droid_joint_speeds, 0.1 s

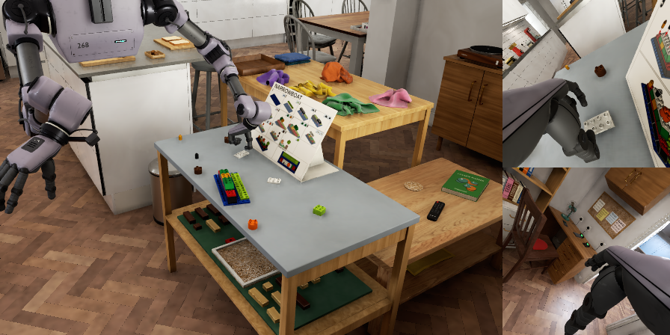R joints 42 5 84 139 93 -141, 663 -348 340, 5 -29 -96, 52 -81 27, 96, tips 15 -12 123, 26 105 124, 5 106 125, -16 106 122, -40 102 103. L joints -33 49 97 64 -95 -154, 100 508 35, 0 0 -100, 91 41 0, 28, tips 16 -17 108, 24 -76 109, 5 -43 75, -11 -40 66, -27 -38 59. Torso joints 615. Base. Camera 1638 -391 869, -75 47 -46, 52 85 1

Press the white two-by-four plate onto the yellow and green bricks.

[0.00, 0.01, 0.00, 0.00, 0.00, 0.00, 0.00, 0.000, 0.000, 0.000, 0.000, 0.000, 0.000, 0.000, 0.000, 0.000, 0.000, 0.000, 0.000, 0.000, 0.000, 0.000, 0.00, 0.01, -0.01, 0.03, 0.01, -0.04, 0.71, 0.000, 0.000, 0.000, 0.000, 0.000, 0.000, 0.000, 0.000, 0.000, 0.000, 0.000, 0.000, 0.000, 0.000, 0.000, 0.000, 0.000, 0.000, 0.00]
